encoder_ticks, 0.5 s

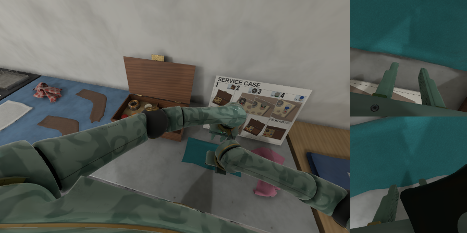R joints 45 34 -77 124 75 -119 122, 335 -112 63, 20 -1 -98, 0 -100 1, 35. L joints 67 -15 -82 52 86 -100 -83, 466 -114 66, 6 1 -100, 1 100 1, 35. Torso joints 359. Base. Head 14 52. Camera 132 19 609, 60 16 -78, 25 -97 0
2563,2435,1167,3463,2899,694,3433,35,2807,1882,1112,2641,3027,905,1103,35,359,0,0,2048,2213,2634

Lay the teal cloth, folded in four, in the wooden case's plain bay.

2518,2423,1146,3418,2770,768,3386,35,2768,1859,1095,2573,2975,979,1045,35,359,0,0,2048,2213,2633
